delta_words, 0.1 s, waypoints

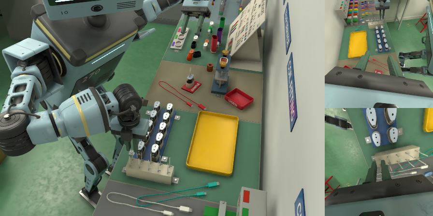R -101 810 695, 0 100 0, 97 0 -24, 14. L 106 628 1131, -29 61 -74, -84 20 50, 50. Base. Camera 1720, 0 67 74, 100 0 0

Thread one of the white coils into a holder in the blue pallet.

R down 12 tipaway 0 L near 1 tipaway 0 B500500500
